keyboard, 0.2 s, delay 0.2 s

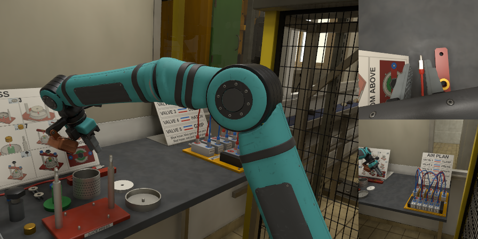R -268 321 930, 31 86 41, 79 0 -61, 22. Base. Camera 402, 1 22 97, 100 -4 0

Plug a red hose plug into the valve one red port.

> a1 f2
